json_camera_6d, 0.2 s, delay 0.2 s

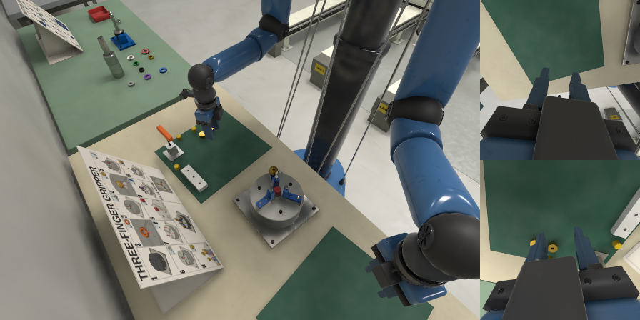R -98 -103 892, 5 58 81, -33 78 -53, 44. L 271 230 484, 4 57 82, -26 -78 56, 35. Base. Camera 763, -5 -57 -82
{"right": {"position": [-0.098, -0.103, 0.892], "rotation": [0.943, 0.239, -0.232, -0.329, 0.780, -0.533], "gripper": 0.044}, "left": {"position": [0.271, 0.230, 0.484], "rotation": [-0.965, 0.236, -0.114, -0.258, -0.784, 0.564], "gripper": 0.035}, "base": [0.000, 0.000, 0.000]}

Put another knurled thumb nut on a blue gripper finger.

{"right": {"position": [-0.139, -0.127, 0.925], "rotation": [0.998, 0.002, -0.062, -0.038, 0.817, -0.576], "gripper": 0.044}, "left": {"position": [0.271, 0.230, 0.484], "rotation": [-0.965, 0.236, -0.113, -0.258, -0.784, 0.564], "gripper": 0.035}, "base": [0.000, 0.000, 0.000]}
